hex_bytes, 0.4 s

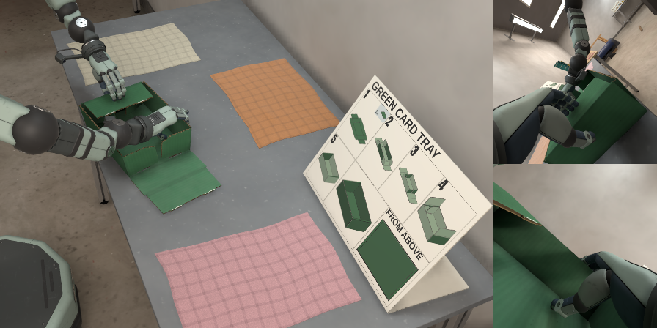R -168 947 1162, 34 81 47, 67 -56 48, 57, tips 15 1 104, 18 88 105, 4 53 101, -10 61 102. L -342 909 1241, 27 90 -35, -52 44 73, 52, tips 13 -7 105, 18 -71 105, 3 -73 106, -10 -72 102. Base. Camera 982, 1 68 73, 100 -2 0

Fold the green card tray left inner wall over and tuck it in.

7F98008048008008003CA80080080080080080080080080080181A80E7FD8487C68008008006328008008007F37FD8008098107FA800800800800800800
